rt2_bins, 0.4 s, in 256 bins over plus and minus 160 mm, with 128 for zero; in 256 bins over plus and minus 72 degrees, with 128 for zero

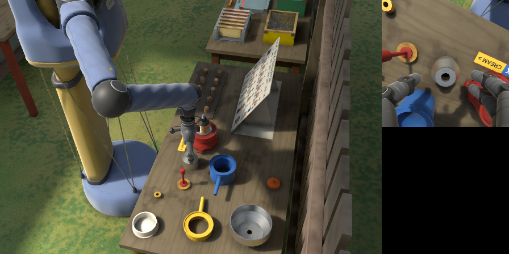R 523 -431 99, 0 0 -100, -17 98 0, 97, tips 0 -60 177, 15 59 178, -15 59 178. Base. Camera 699 -1681 1507, -9 70 -71, 100 9 -4

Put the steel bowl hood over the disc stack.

0 128 128 115 128 128 128 108 128 132 128 128 124 128 128 124 128 128 128 128
